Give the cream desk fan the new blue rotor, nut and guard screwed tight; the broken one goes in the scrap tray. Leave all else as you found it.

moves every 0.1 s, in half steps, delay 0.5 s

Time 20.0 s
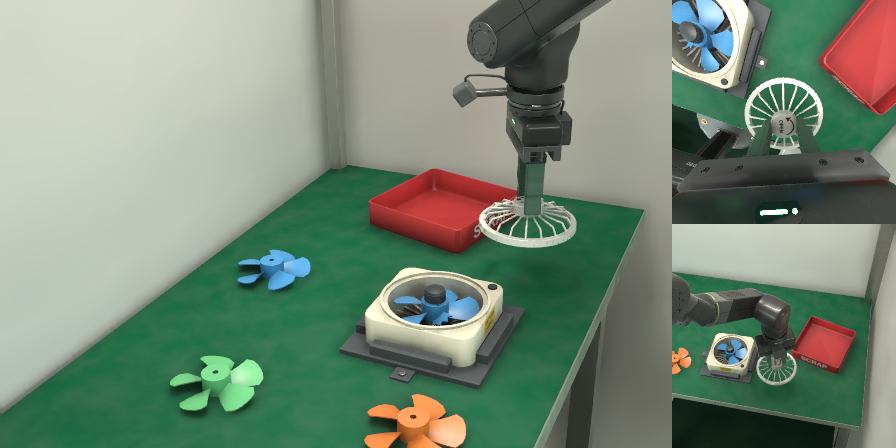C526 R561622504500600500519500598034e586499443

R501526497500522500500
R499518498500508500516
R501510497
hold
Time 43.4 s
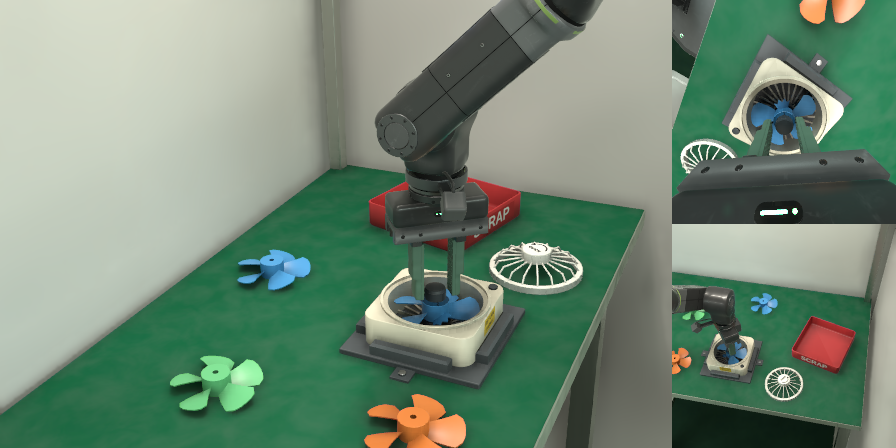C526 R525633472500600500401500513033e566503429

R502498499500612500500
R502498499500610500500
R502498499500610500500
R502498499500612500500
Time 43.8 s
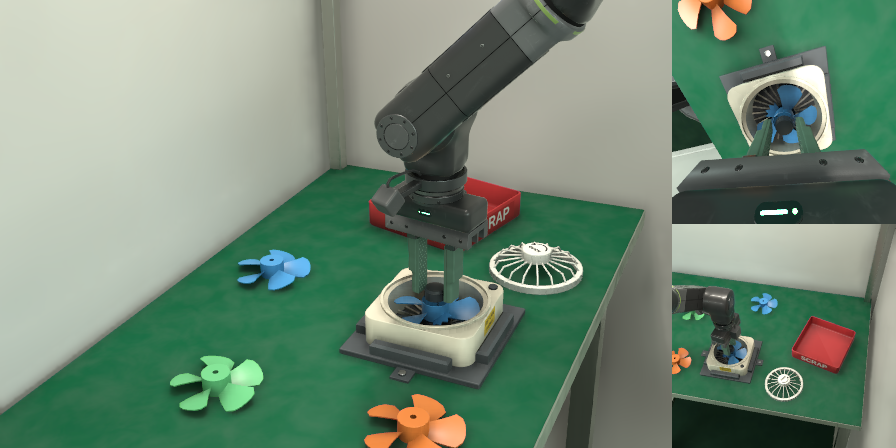C526 R525633471500600500435500576033e566503429

R502500499500612500500
R502500499500612500500
R502498499499612503500
R502498499501612502500
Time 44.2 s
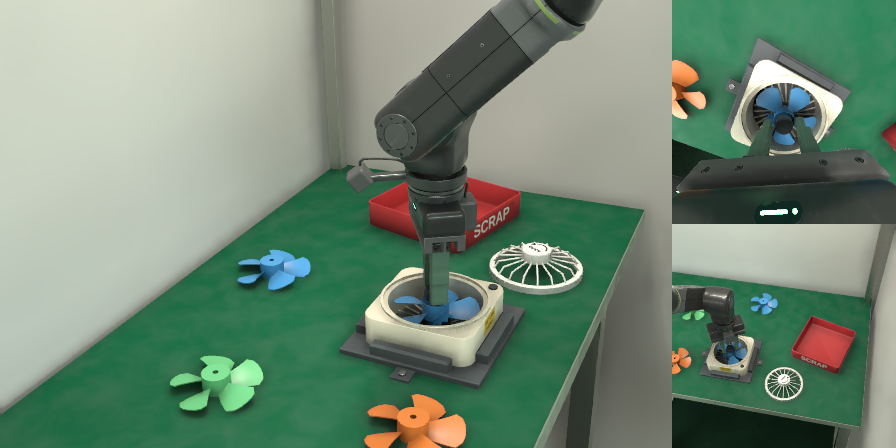C526 R525633471500600500523500597033e566503429

R502498499500612500500
R499498498500604500500
R500498500500564500500
R502498499500522500500
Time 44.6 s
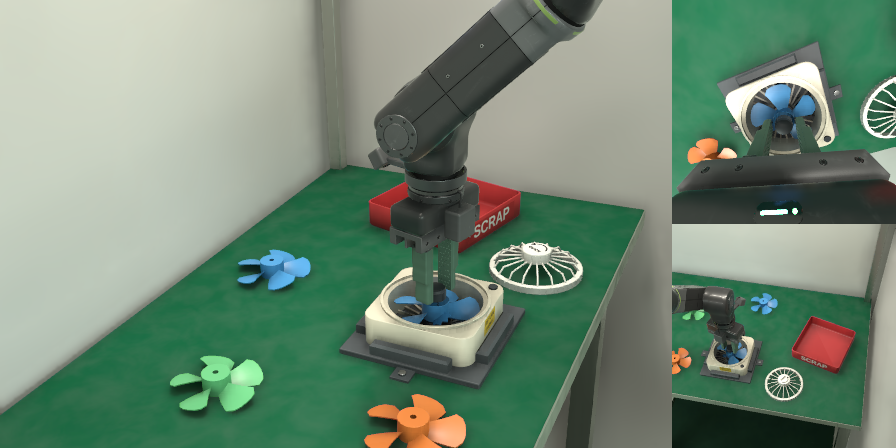C526 R525633471500600500583500556033e566503429

hold
R502500499500500500467
hold
hold
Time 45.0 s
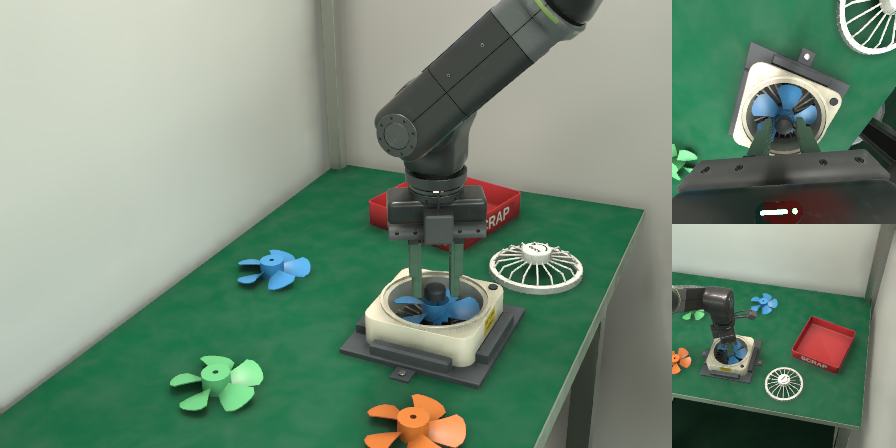C526 R525633471500600500598500483033e566503429

hold
hold
hold
R502498499501454502500
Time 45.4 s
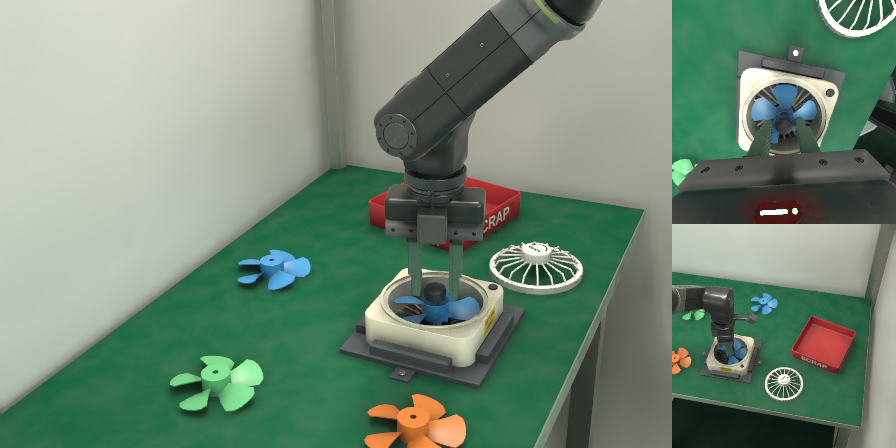C526 R525633471500600500598500479027e566503429

R502498499500406500500
R502498499500390500500
R501498497500390500500
R502498499500388500500
R502498499500388500500
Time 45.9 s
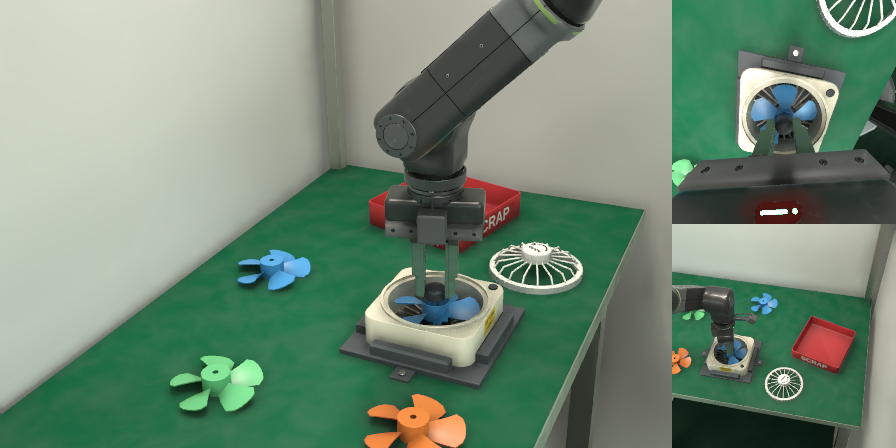C526 R525633472500600500599500483024e566503429

R502498499500388500500
R502498499500388500500
R502498499502388499500
R502498499502390499500
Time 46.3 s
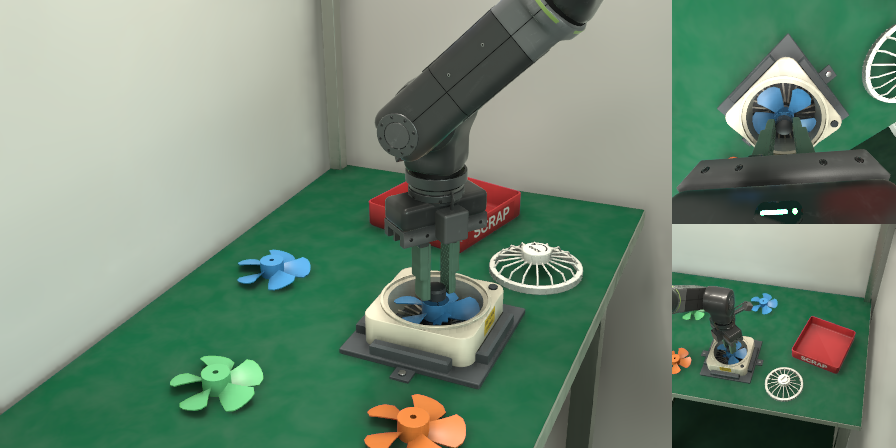C526 R525632471500600500573500568024e566502429

R502498499500390500500
R502498499500388500500
R502498499500388500500
R502498499500388500500
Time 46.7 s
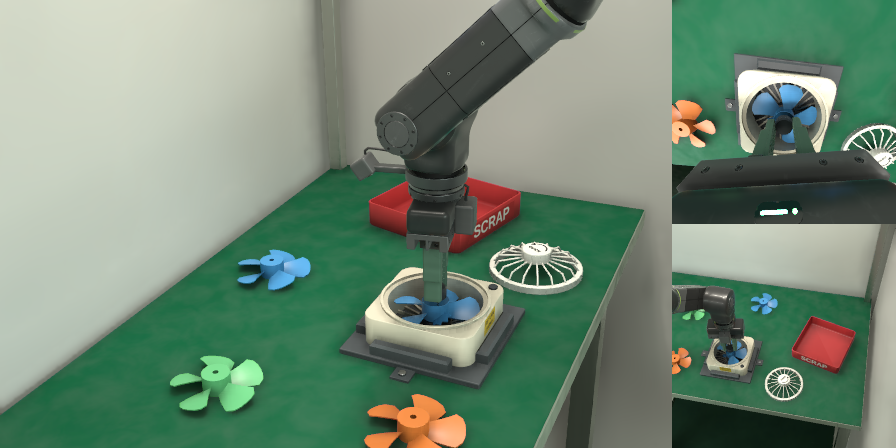C526 R525632471500600500498500600024e566502429

R502498499500388500500
R502500499501388502500
R501500497501388502500
R502498499500390500500
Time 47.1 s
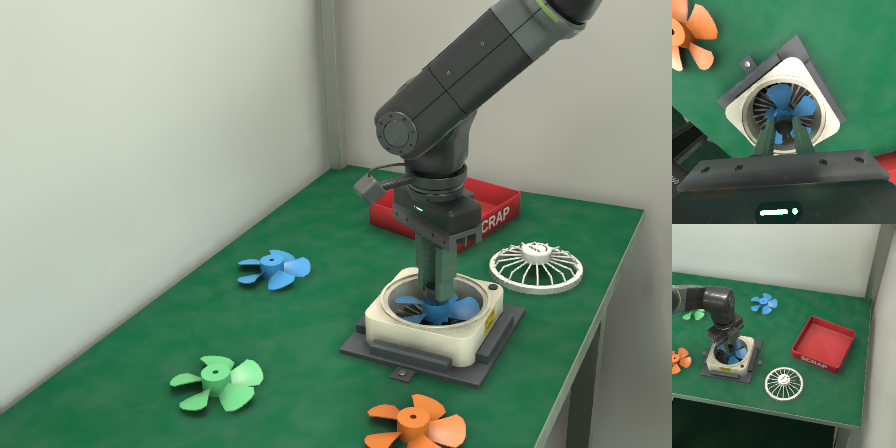C526 R525632471500600500432500573024e566502429

R500498500502390499500
R500496500500396500500
R502492499500434500500
R502486499
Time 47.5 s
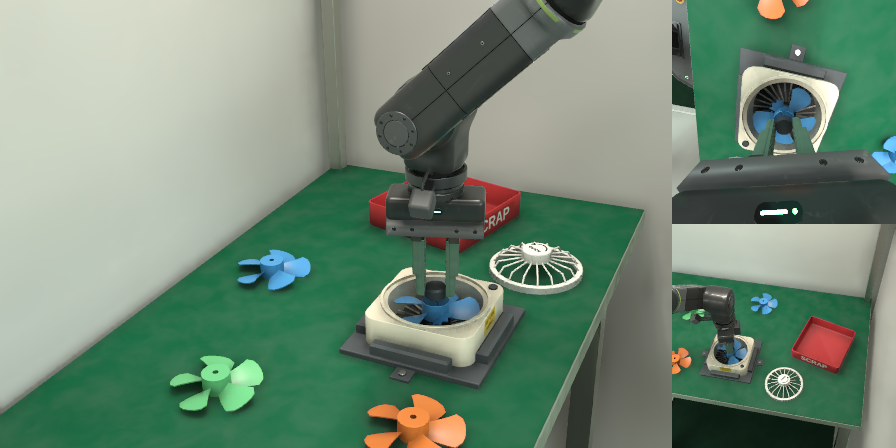C526 R525632471500600500400500498024e566502429

R502490499500496500500
hold
R502498499
hold
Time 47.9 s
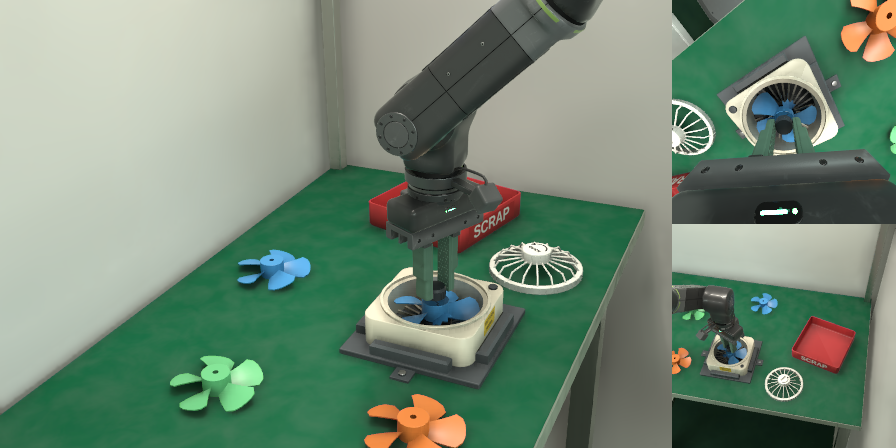C526 R525632471500600500430500429024e567502428

hold
hold
R496486500501510502500
R485472501501524502500
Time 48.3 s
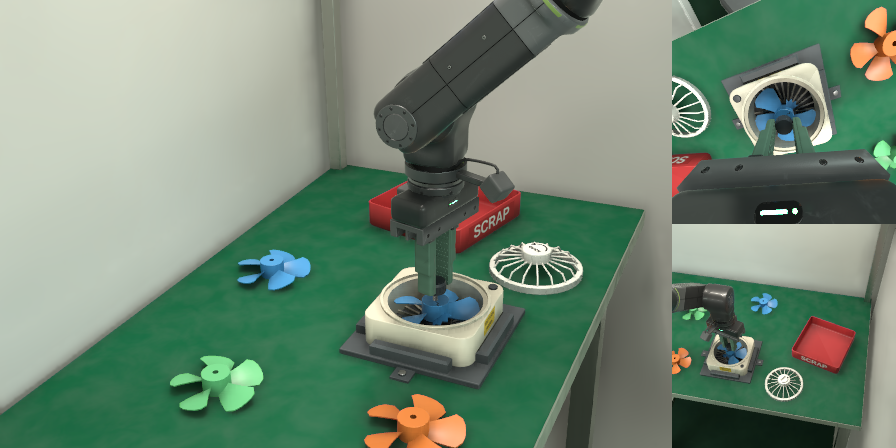C526 R525631472500600500433500426024e567502428

R458472502500550500500
R430484506499576498500
R413492508500592500500
R409496508501598502500
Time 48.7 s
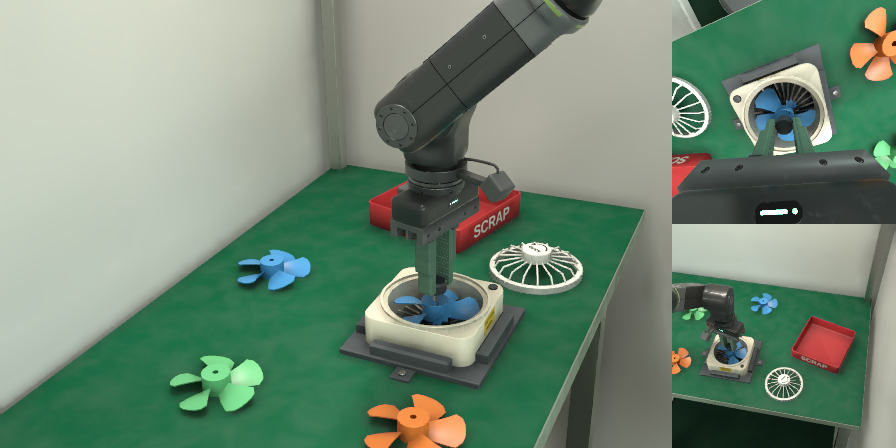C526 R524629472500600500431500428024e568501428

R407500509499602503500
R408506511498602501500
R414524510500602500500
R426542506500600500500
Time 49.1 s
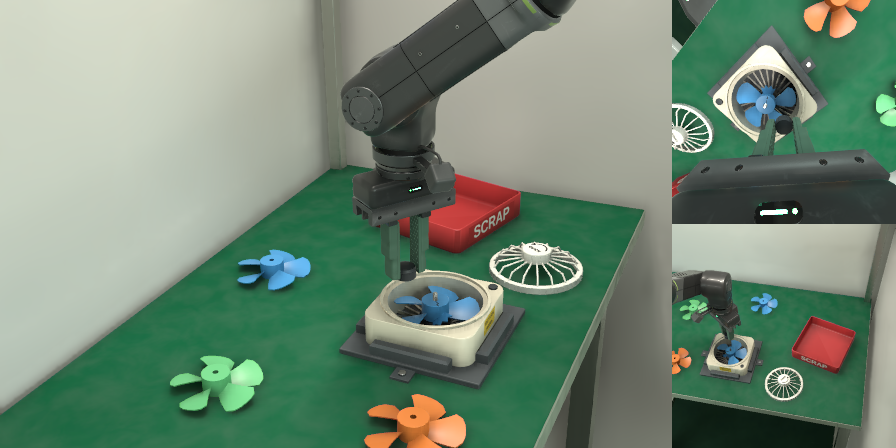C526 R511625473500600500404500471024e562504427

R454558502501592502500
R481564503501580502500
R496554502501558502500
R500540500501534502500
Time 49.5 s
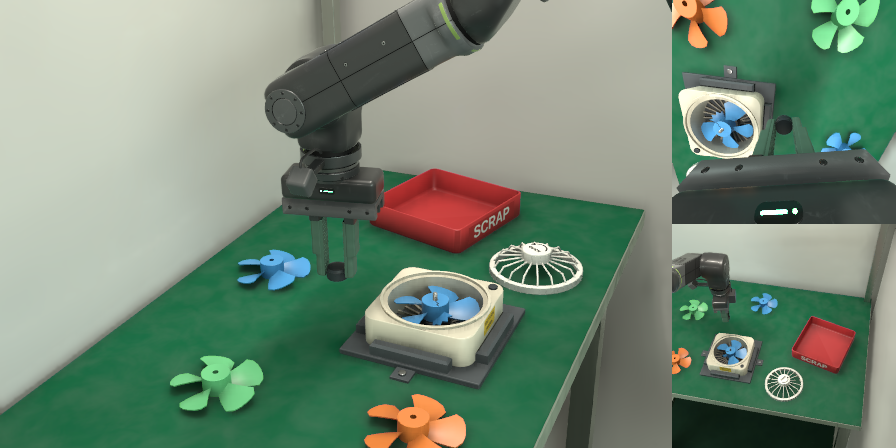C526 R491628475500600500411500545023e550514430

R502528499500514500500
R502518499500504500513
R502508499
hold
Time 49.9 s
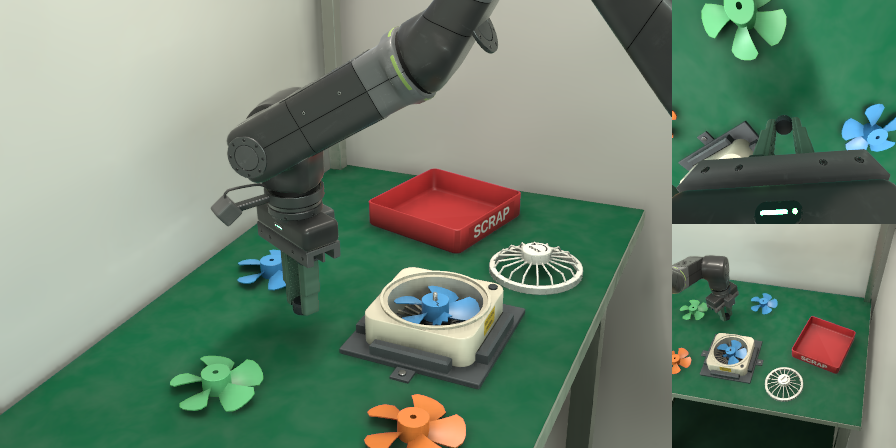C526 R484642476500600500453500588023e542523432

hold
hold
hold
hold
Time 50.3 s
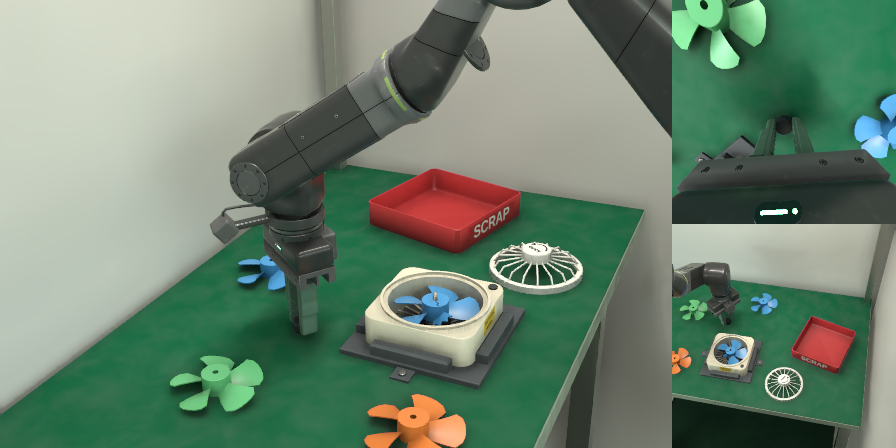C526 R484645476500600500457500590023e540526433

hold
R502480499500502500514
R502458499500510500500
R506434499502528504500
R515422499504544507500
R541428496505554513500
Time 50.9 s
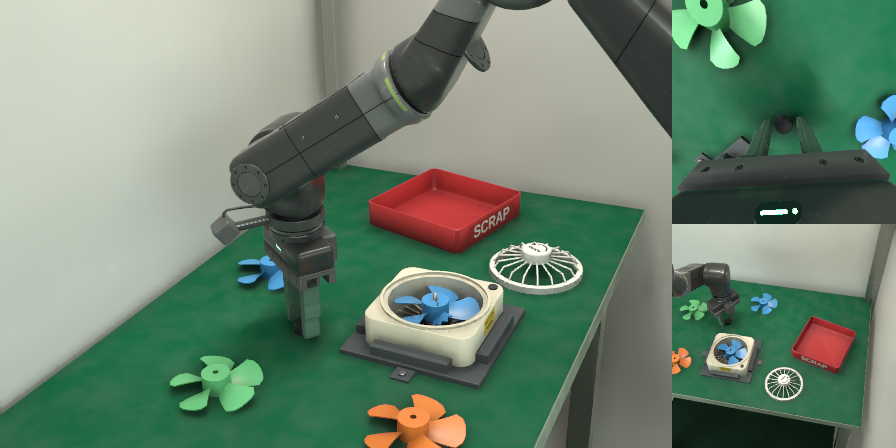C526 R484645476500600500456500590036e540526433

R568446495507558517500
R587468492509558520500
R593486491507558521500
R595496490503558523500
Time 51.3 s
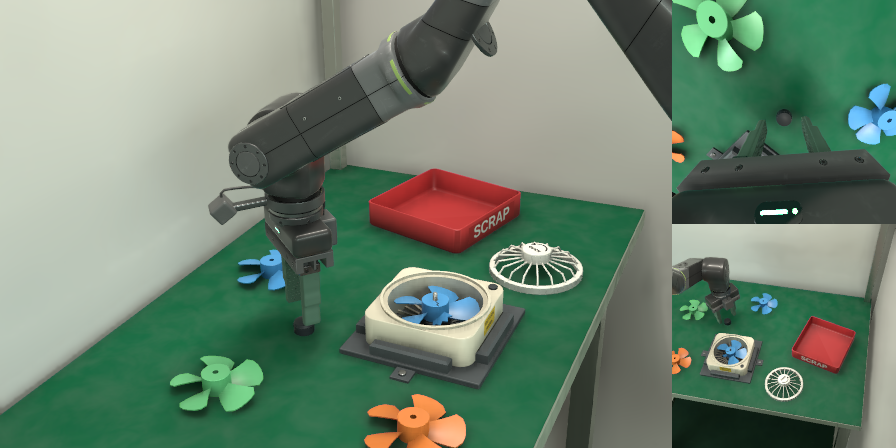C526 R485635476498600501470498595050e546518430

R590498490501556522500
R581498491499548519500
R570500492498540513500
R551502493498530508500
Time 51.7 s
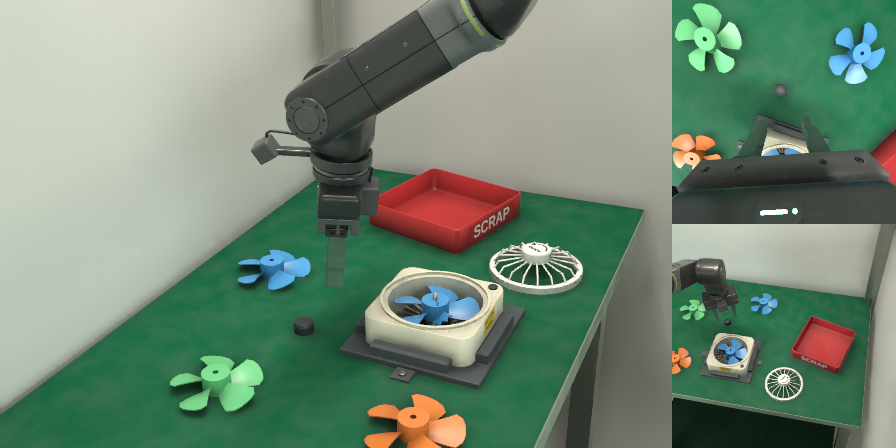C526 R500625474487599510513492599050e563503425

R534504495496520505500
R517502498496510502500
hold
hold
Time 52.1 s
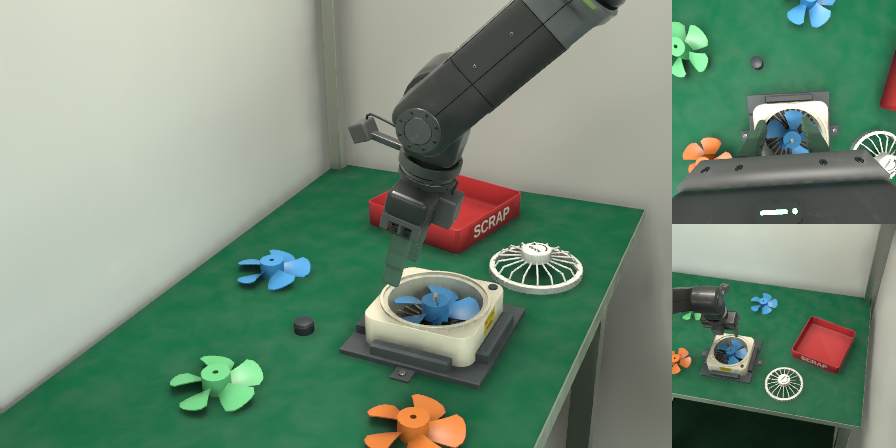C526 R518625472477596517551497586050e574496422

R502516499
R502532499
R500538500
R500534500
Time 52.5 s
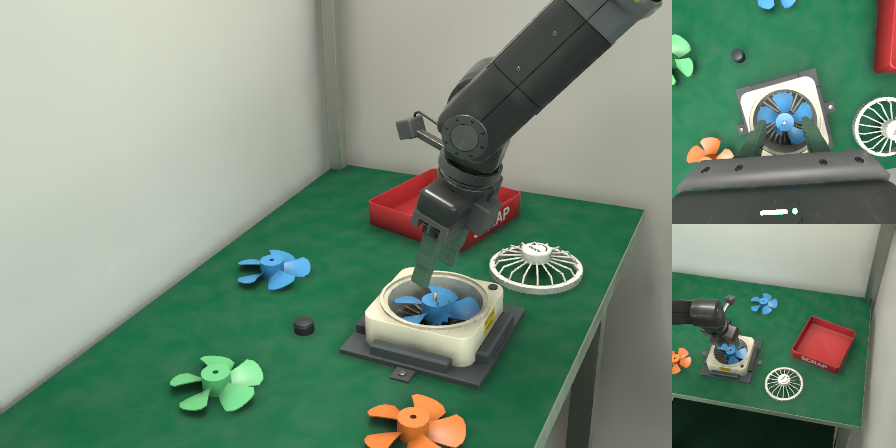C526 R524626472476595518562501579050e576495422

R502528499
R501520497
R501510497
R502502499
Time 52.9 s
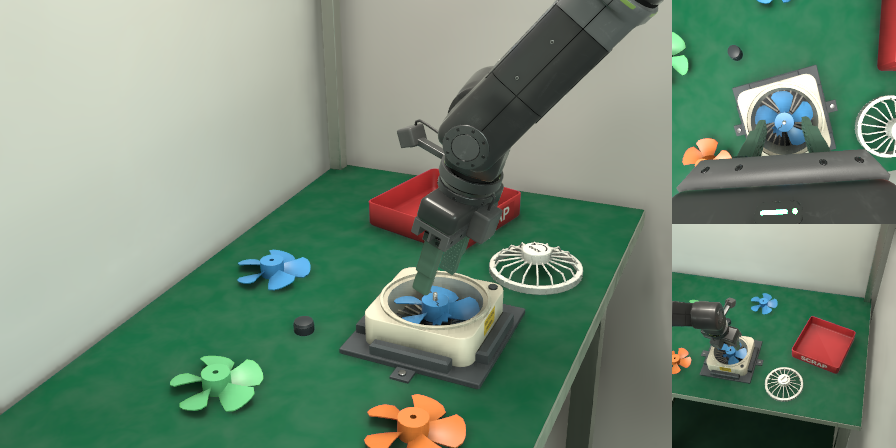C526 R524631472477596518562500579050e572498424

hold
R502498499500500500475
hold
hold
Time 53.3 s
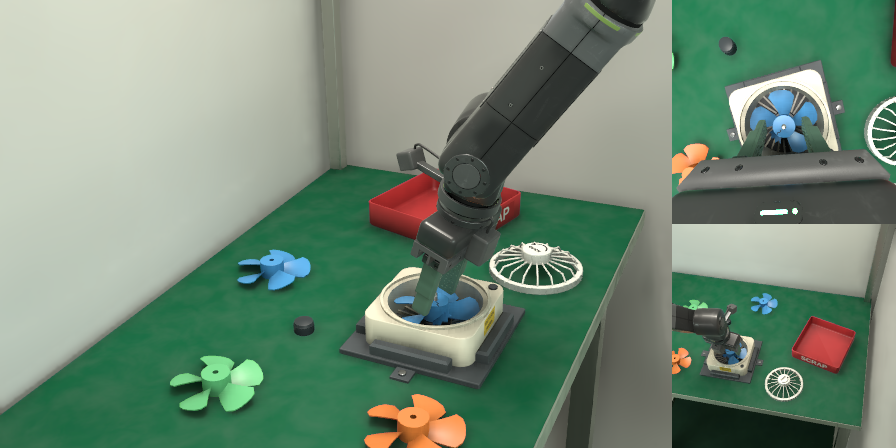C526 R524636472477596518562500579050e568500426

R502500499
hold
hold
hold
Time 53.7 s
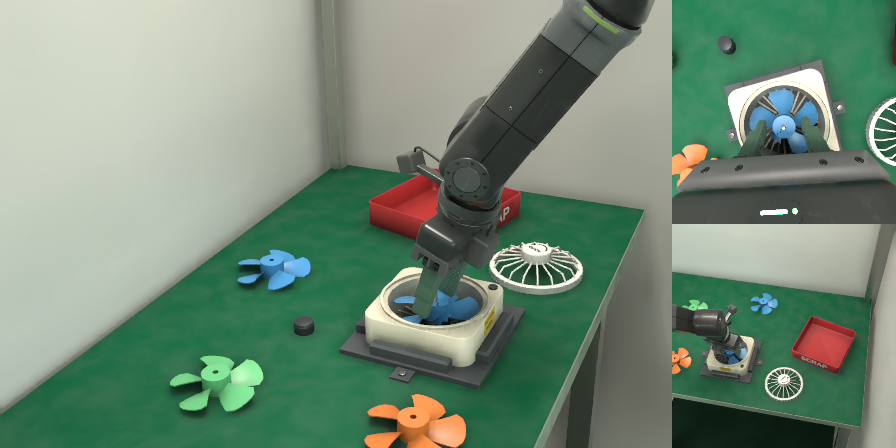C526 R524636472477596518562500579048e568500426

R502500499502500499490
hold
R502500499500500500500
hold
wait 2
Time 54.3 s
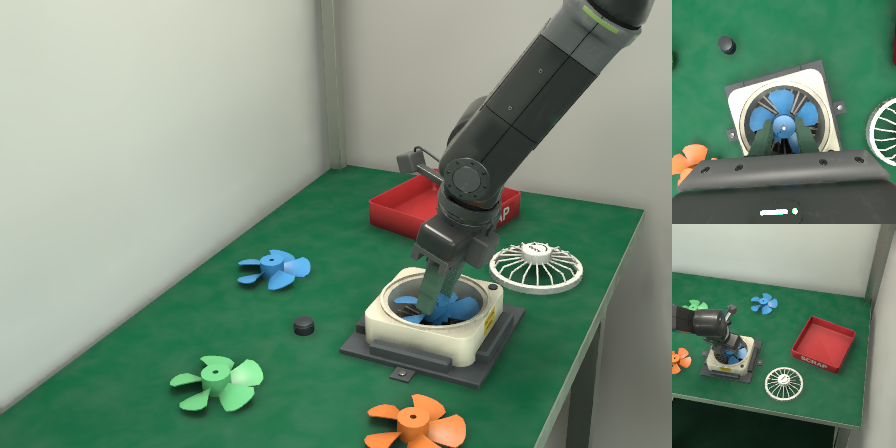C526 R524636472477595519562500579031e568500426

R502486499
R502472499
R502464499
R502464499
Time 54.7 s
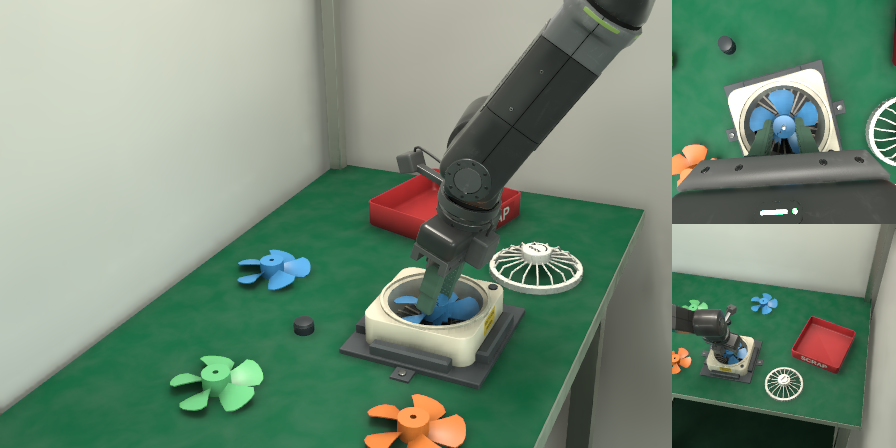C526 R524636472477596518562500579031e568500426

R501462502
R502460512500504500500
R508464541498508501500
R514472572499510503500
R517484595501512502500
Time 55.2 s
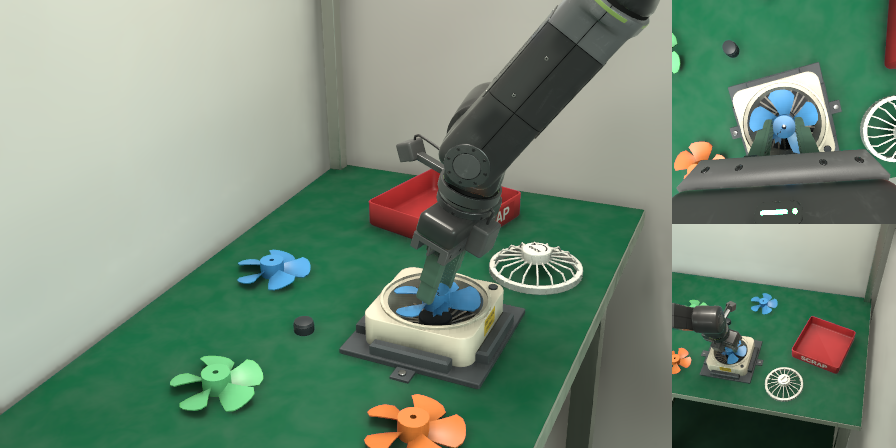C526 R524631472477596518562500579031e573497423

R518494606503514501500
R518498610503516501500
R518498610504516500500
R520498609504516500500
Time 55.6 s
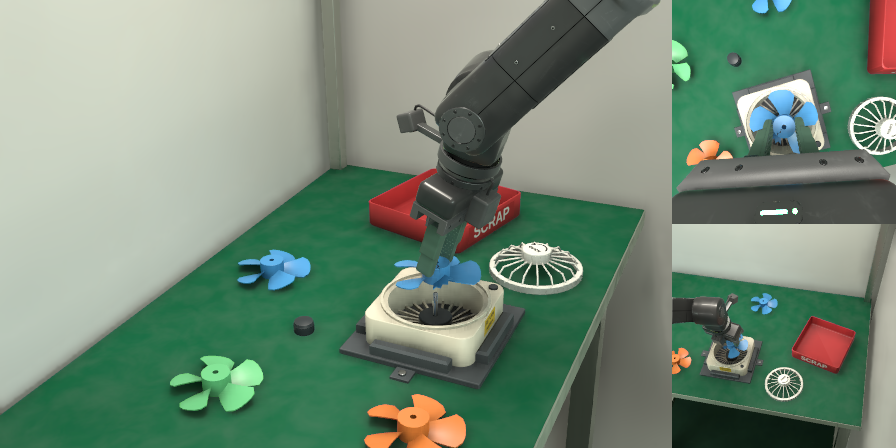C526 R526622480477595519565501576031e578495425

R520498609505514502500
R520498609507514501500
R517498609507516501500
R517500609505516502500
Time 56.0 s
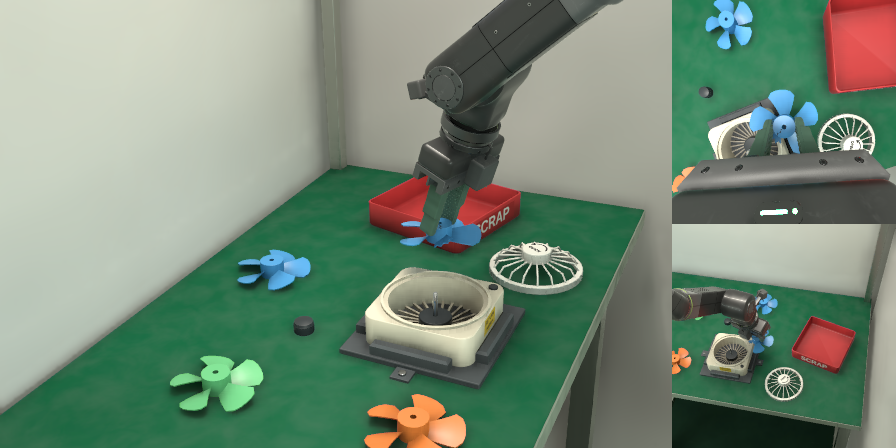C526 R529622501478595522572501569031e577500436

R518506606504514503500
R517528595504514503500
R514548577504514503500
R507558544502512504500
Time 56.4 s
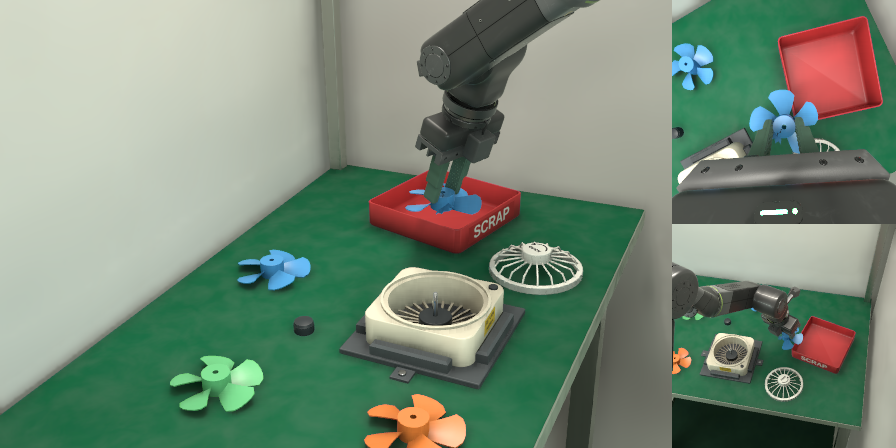C526 R533622525481594527580499561031e576506449

R504556516501508502500
R500546500501504502500
R500536496
R501526497
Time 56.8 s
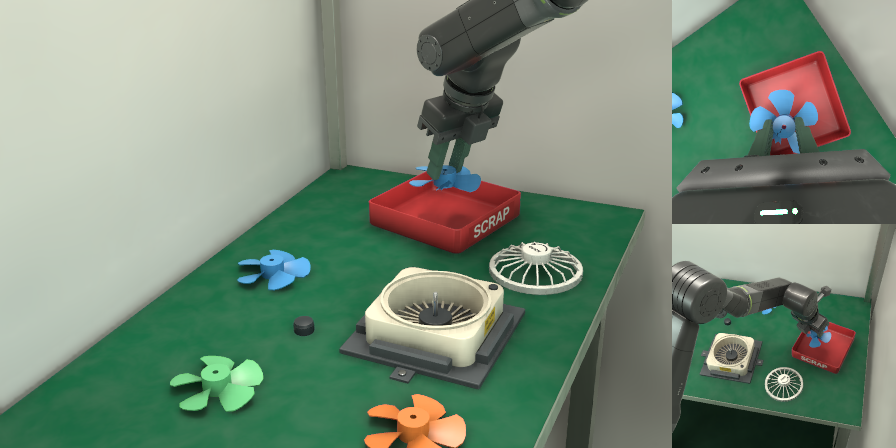C526 R536626548483593531586499551031e574517462

R501520497500500500514
hold
hold
R501500497
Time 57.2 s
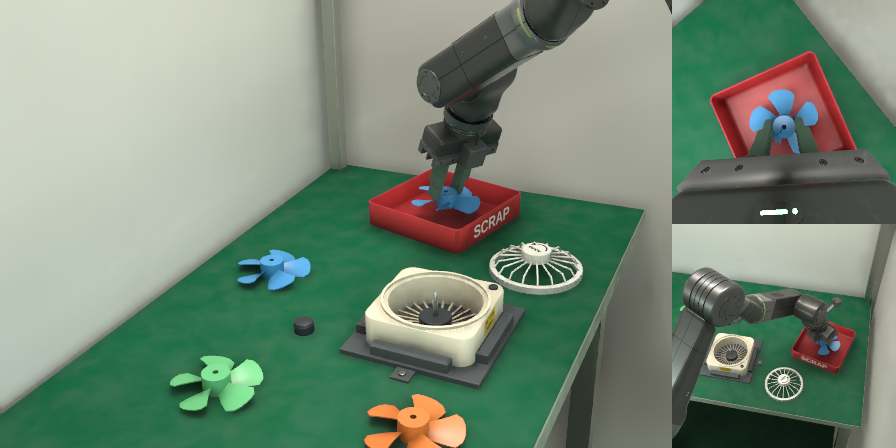C526 R537638552483593533588500547031e572523467

hold
hold
hold
hold
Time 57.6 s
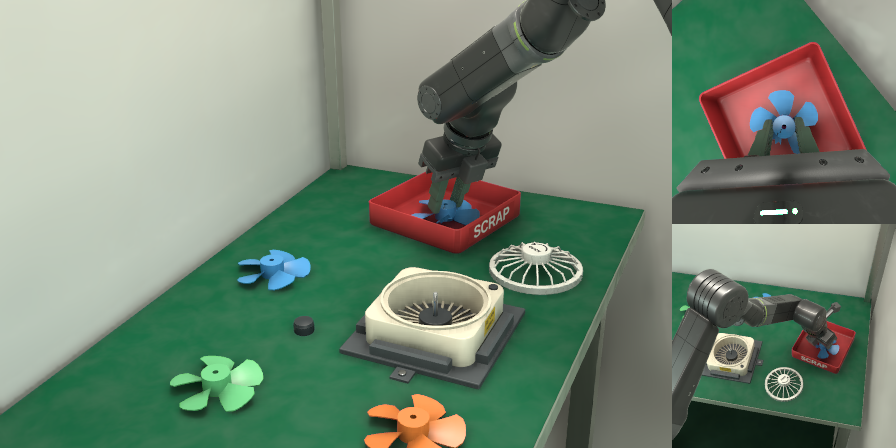C526 R537641552483593532588500547045e571524468

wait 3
R498474496500500500507
R494450494
R475430484502496499500
R453430471501494497500
R428448459498496496500
R412474450495496496500
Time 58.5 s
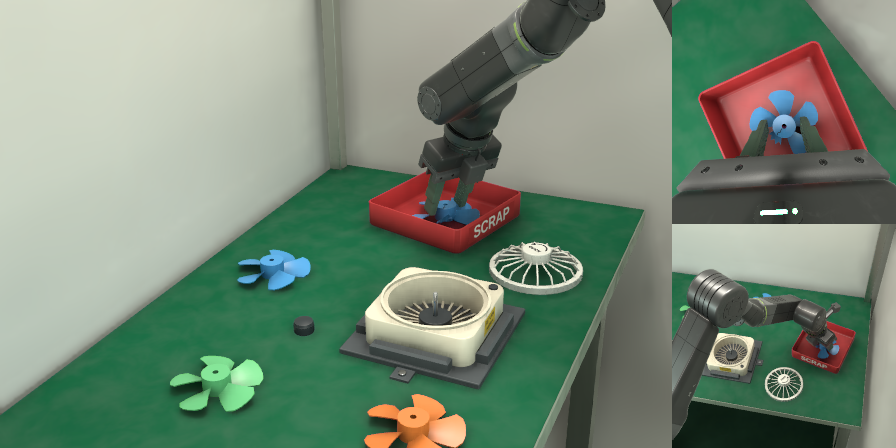C526 R537640552483593532588500547045e571524468

R404494443494494494500
R405498442492494493500
R405498442487494493500
R404500440485494492500
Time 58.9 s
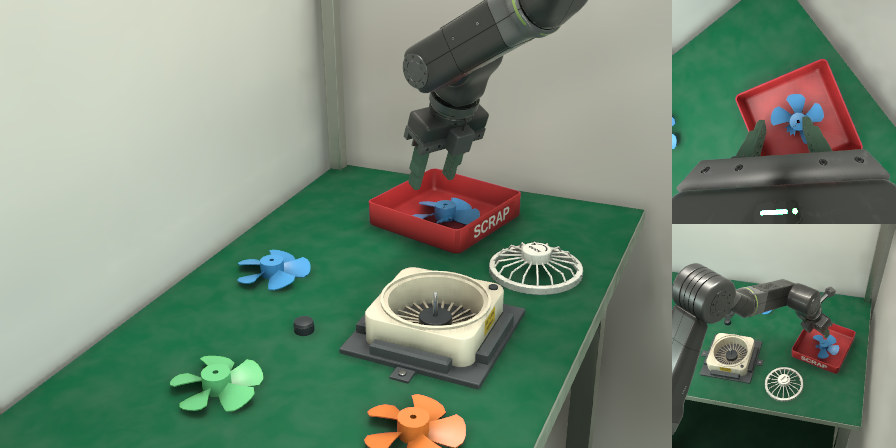C526 R527626546483593532587499549052e570518460

R404500440483494489500
R406500439480494488500
R407504441478496489500
R411512443478496489500
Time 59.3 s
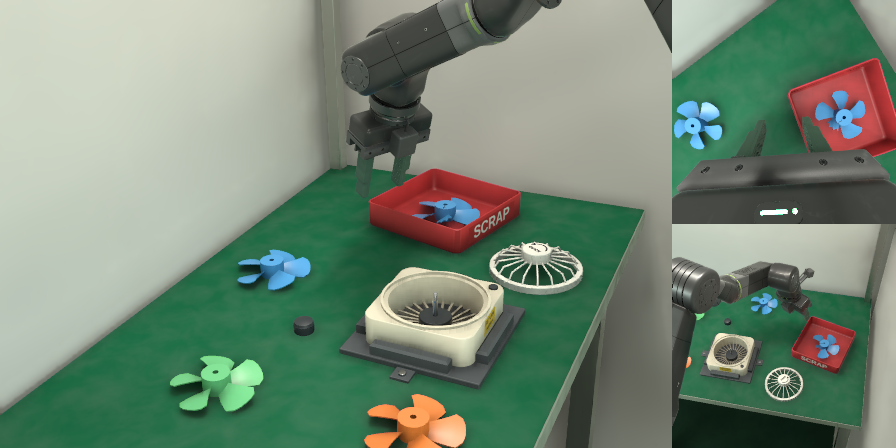C526 R506626534487596525585498553052e559521455

R423528450484494491500
R443544462488494495500
R468544479
R489534492497498499500
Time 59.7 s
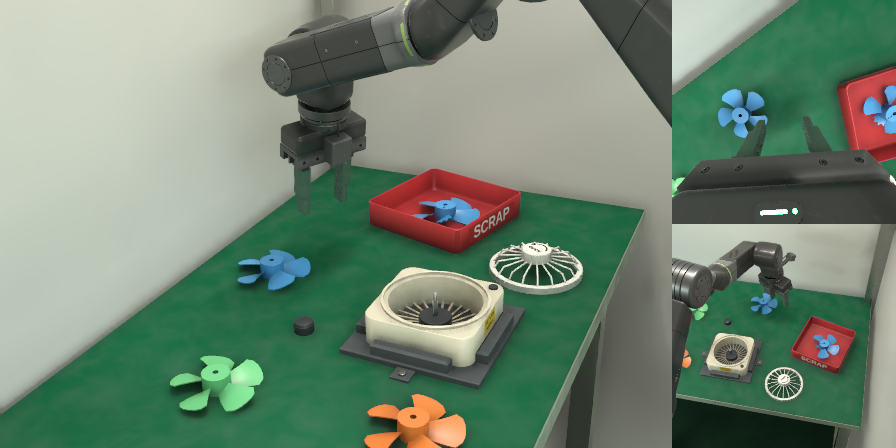C526 R485626522495599510582498557052e546532452

R499518498
R502506499
hold
hold
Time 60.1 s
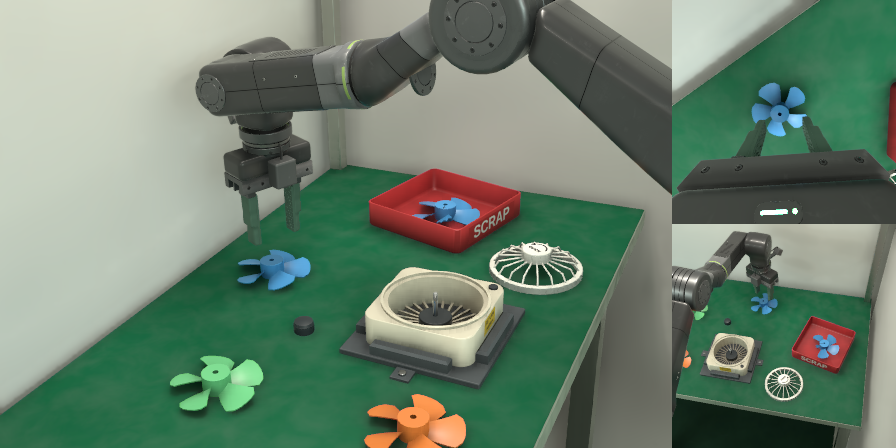C526 R472634514500600501580500559052e536547452

hold
hold
hold
hold
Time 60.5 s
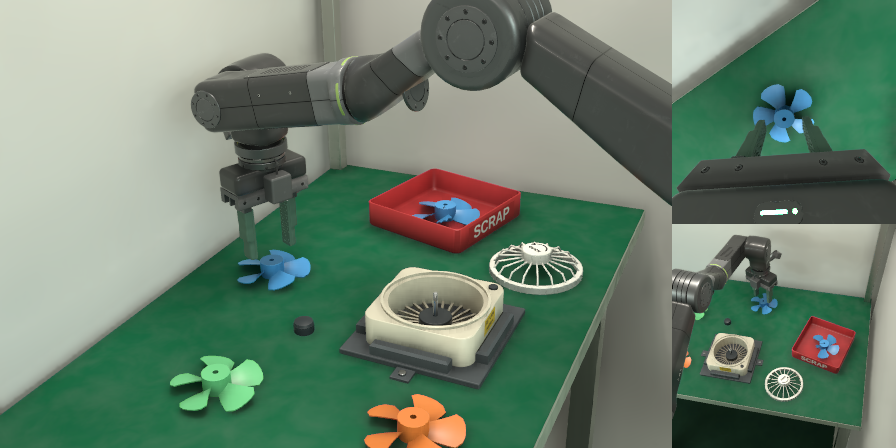C526 R472637514500600500580500560052e536548452

R502498499
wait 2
R502500499
R502504499
R502508499
R502510499
R502510499
R502508499
R502508499
R502508499
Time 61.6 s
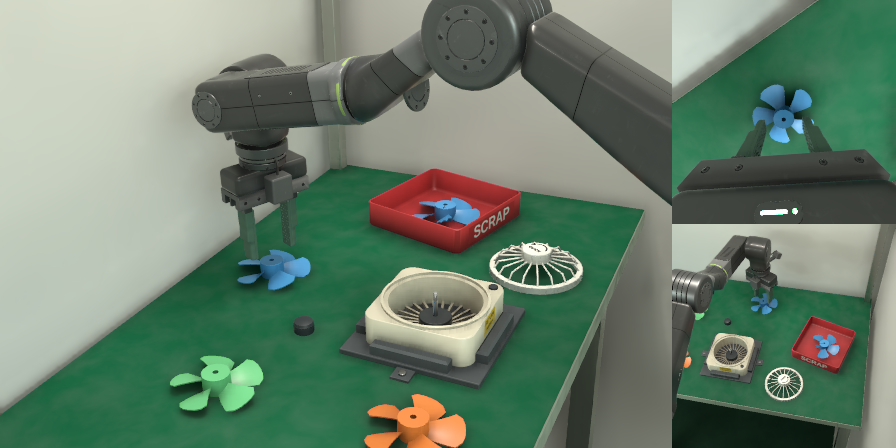C526 R472638514500600500580500560052e535549453

R501508497
R501508497
R502506499
R502502499
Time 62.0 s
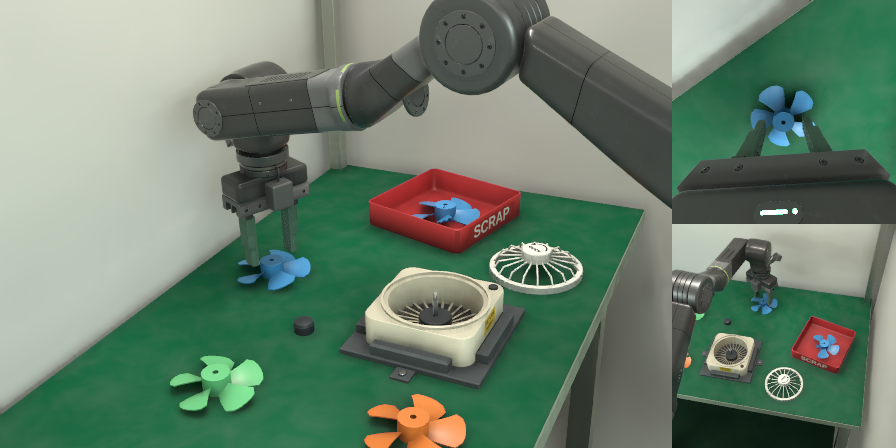C526 R472641514500600500580500560052e535550453

hold
hold
R502498499500500500473
hold
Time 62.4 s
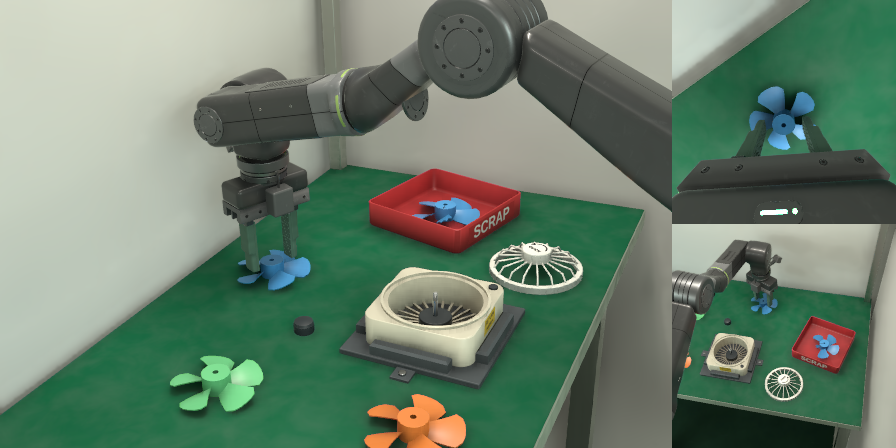C526 R472643514500600500580500560052e535551453

hold
hold
hold
hold
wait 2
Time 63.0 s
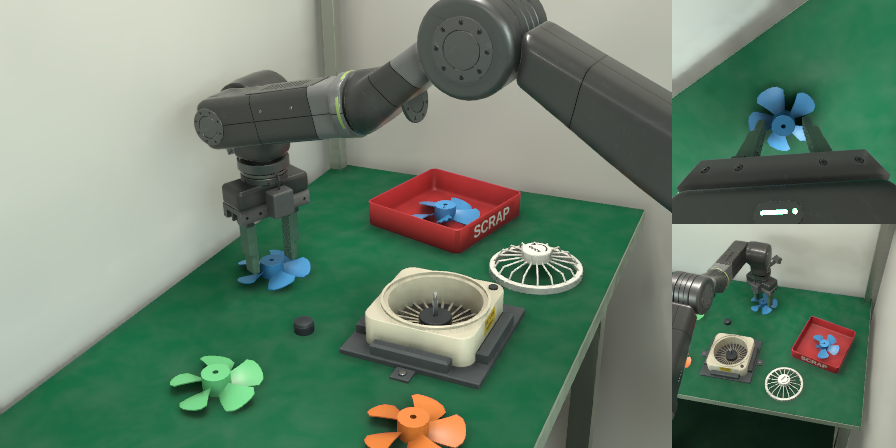C526 R472643514500600500580500560034e535551453

R501478497500500500490
R501454497
R508428494
R519416485500498500500
R543426466
R563450448500498500500
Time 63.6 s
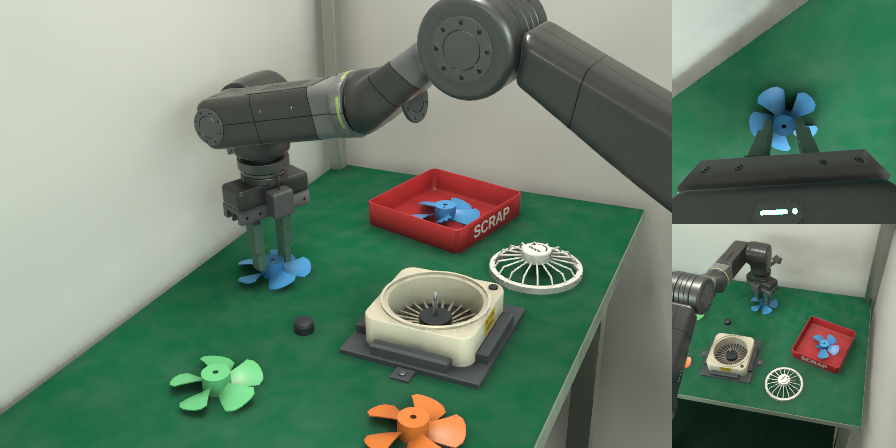C526 R472641514500600500580500560031e535550453

R578474438
R582490433500498500500
R582498433
R582498433499498498500
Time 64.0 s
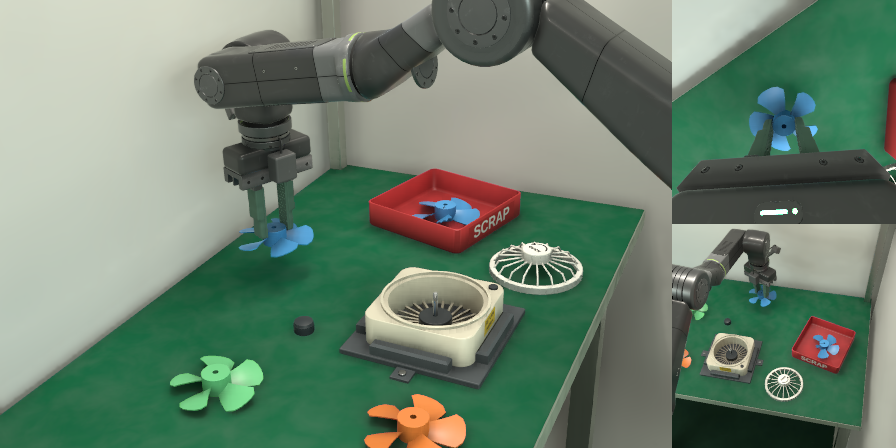C526 R476626510500600500579500561031e540537449

R582498433499498498500
R582500433
R582500433500498500500
R581500436
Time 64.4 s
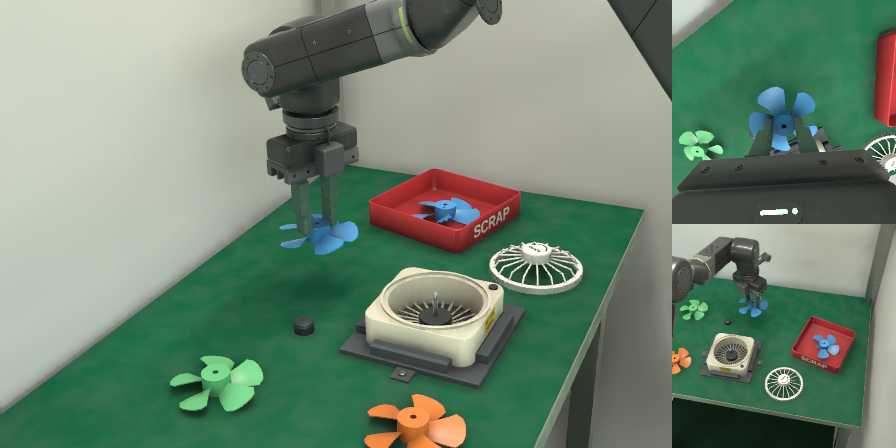C526 R496623495499600501579500562031e552518440

R574504442499498498500
R560508452499498498500
R539516468
R521518484
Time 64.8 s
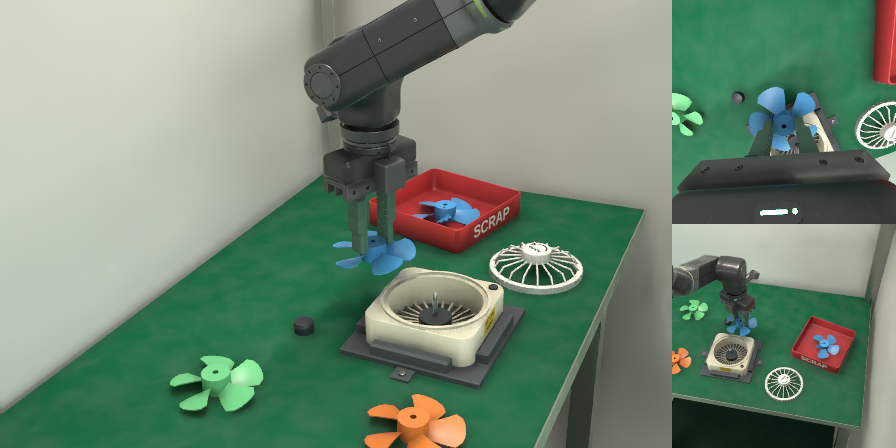C526 R511623482499600501578500563031e563505432

R508512494
R504504498
hold
hold
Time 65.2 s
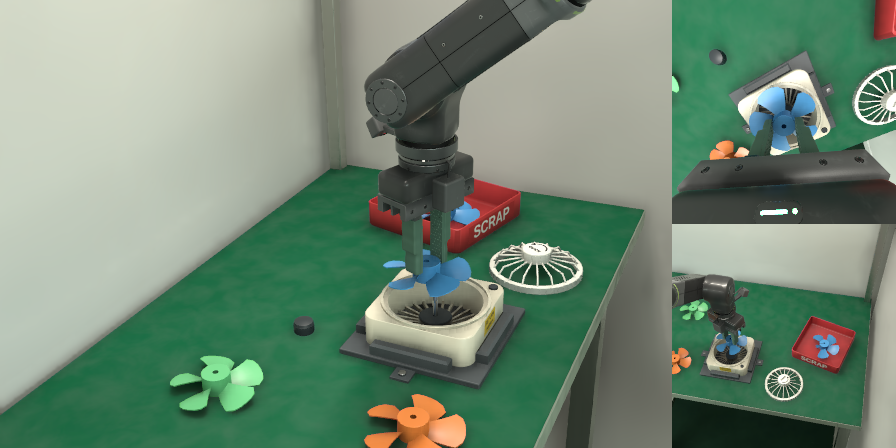C526 R524625472500600501577500564031e570500426

R502498499500502500500
R500502500500514500500
R500508500498530501500
R502510499499536503500
R502510499501536502500
